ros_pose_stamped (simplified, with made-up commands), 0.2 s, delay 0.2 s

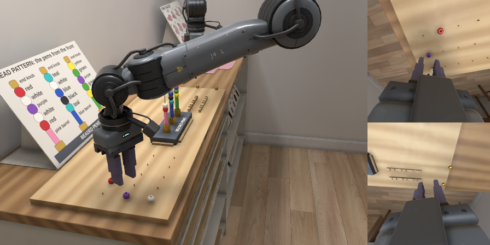R 300 -333 149, 0 0 -100, 22 -98 0, 26. L 345 345 81, 0 0 -100, -46 -89 0, 27. Base. Camera 65 935 502, 21 -88 -42, -98 -21 -4
right_pose: {position: {x: 0.3004, y: -0.3332, z: 0.1494}, orientation: {x: 0.994, y: 0.109, z: 0.001, w: 0.001}}
right_gripper: {position: 0.0258}
left_pose: {position: {x: 0.3453, y: 0.3446, z: 0.0811}, orientation: {x: 0.971, y: -0.238, z: -0.001, w: 0.001}}
left_gripper: {position: 0.0268}
base: {forward: 0.0000, left: 0.0000, turn_left: 0.000}

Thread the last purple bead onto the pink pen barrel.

right_pose: {position: {x: 0.3007, y: -0.3333, z: 0.1495}, orientation: {x: 0.994, y: 0.109, z: 0.001, w: 0.002}}
left_pose: {position: {x: 0.3455, y: 0.3443, z: 0.0419}, orientation: {x: 0.971, y: -0.238, z: -0.001, w: 0.000}}
base: {forward: -0.0001, left: 0.0000, turn_left: 0.000}
